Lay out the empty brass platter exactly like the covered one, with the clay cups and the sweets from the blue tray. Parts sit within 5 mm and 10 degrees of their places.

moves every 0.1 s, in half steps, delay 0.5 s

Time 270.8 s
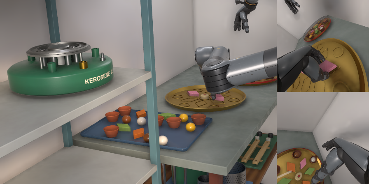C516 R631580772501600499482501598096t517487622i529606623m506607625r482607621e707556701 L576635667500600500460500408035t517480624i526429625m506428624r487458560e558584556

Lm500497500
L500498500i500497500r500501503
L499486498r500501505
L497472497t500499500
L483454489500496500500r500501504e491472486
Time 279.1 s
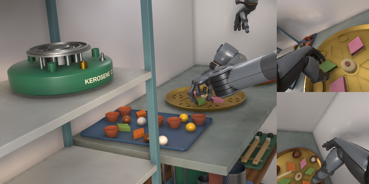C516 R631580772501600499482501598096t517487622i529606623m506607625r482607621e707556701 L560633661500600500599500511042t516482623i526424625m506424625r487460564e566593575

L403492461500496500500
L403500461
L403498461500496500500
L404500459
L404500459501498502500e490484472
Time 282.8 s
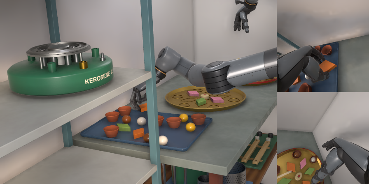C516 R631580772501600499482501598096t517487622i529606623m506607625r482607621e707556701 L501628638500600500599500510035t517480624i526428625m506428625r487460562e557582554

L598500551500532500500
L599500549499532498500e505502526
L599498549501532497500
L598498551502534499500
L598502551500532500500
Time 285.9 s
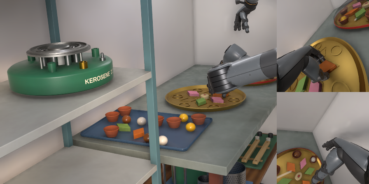C516 R631580772501600500482501598096t517487622i529606623m506607625r482607621e707556701 L583637681500600500557500418038t517481624i526427625m506427625r487460560e565590575

L486454484500496500500
L472442470500490500500e480474475
L454448451500484500500r500500501e473472457
L437462434500480500500t500502500i500497500m500498500r500500501e473480438
L429480424500478500500e477492425
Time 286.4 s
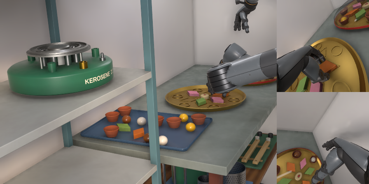C516 R631580772501600499482501598096t517487622i529606623m506607625r482607621e707556701 L582633680500600500557500418043t516483624i526424625m506423625r487460565e565589574

L426492421500478500500m500498500e482496423
L426498421500478500500e486494422
L427500423498478501500e489488425
L427500423497476499500
L427500423499476498500
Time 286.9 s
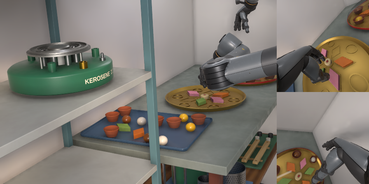C516 R631580772501600499482501598096t517487622i529606623m506607625r482607621e707556701 L569623666500600500569500427046t516484624i526422625m506422625r487460566e558584561

L426500421500478500500
L426500421498478501500
L427500423498478501500e507476438
L427500423500478500500e509470439
L427500423500478500500
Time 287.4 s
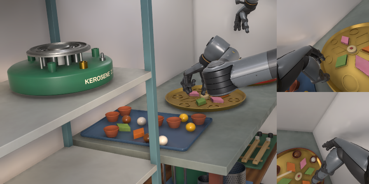C516 R631580772501600499482501598096t517487622i529606623m506607625r482607621e707556701 L549623645501600500583500444047t516485624i526421625m506421625r487460567e556582540

L427498423500478500500
L426500421500476500500
L424500421498476501500
L427500423498478501500
L427498423501478502500e514470467
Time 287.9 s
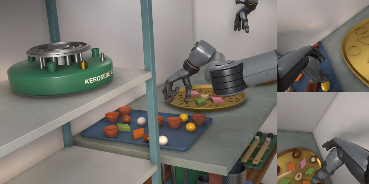C516 R631580772501600499482501598096t517487622i529606623m506607625r482607621e707556701 L527623621501600500593500464047t516485624i526421625m506421625r487460567e559575522

L426502421501478502500
L427504424500478500500
L437512434500476500500
L450518446498478501500
L470518466498482501500
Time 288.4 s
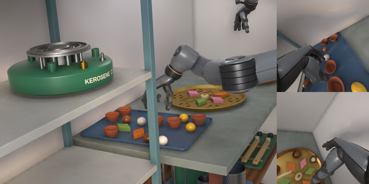C516 R631580772501600499482501598096t517487622i529606623m506607625r482607621e707556701 L508623602500600500599500483047t516485624i526421625m506421625r487460567e563569511

L486516486500488500500
L496510495500494500500
hold
hold
hold
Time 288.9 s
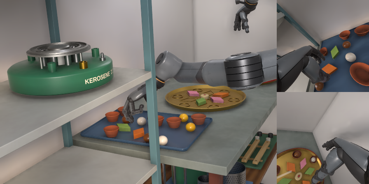C516 R630580772501600500482501598096t517487622i529606623m506607625r482607621e707556701 L493626586500600500600500503047t516485624i526421625m506421625r487460567e565568508

hold
L498518501
L498536501500502500500
L497544499
L497540499501504502500t500497500i500503500m500503500
L500528500t500494500i500505500m500505500
L502514499m500505500
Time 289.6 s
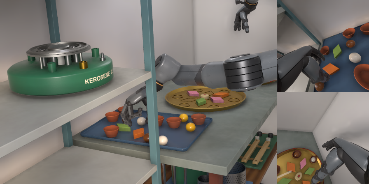C516 R631580772501600500482501598096t517487622i529606623m506607625r482607621e707556701 L493627585500600500600500506047t516485624i526421625m506421625r487460567e564569508

L500504500t500495500i499505500m500505500
Lt500496500i499505500m500505500
L500500500t500501500i499505500m500502500
Lt501497499i500501499m500501499
L500498500t501494499i500501499m500502499r500500497
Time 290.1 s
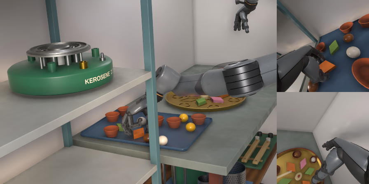C516 R631580772501600500482501598096t517487622i529606623m506607625r482607621e707556701 L492637585500600500600500503041t516481624i526424625m506424625r487460567e564573509

L501490502m500501499
L504478505i500503500m500503500r500500497
L511460517500504500500r500500497
L521446533500512500500r500500497
L536452557500518500500e492488514
L548466578500522500500e486500526
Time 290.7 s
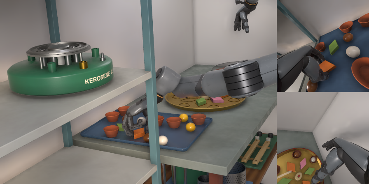C516 R631580772501600500482501598096t517487622i529606623m506607625r482607621e707556701 L492637585500600500600500503036t517479623i526427624m506427624r487460565e564573509

L555482591499526498500t500495499r500499498e485512533
L555494593499526498500e483520540
L555498593500526500500e483524547
L557500592500526500500e485526550
L557500592500526500500e485518552
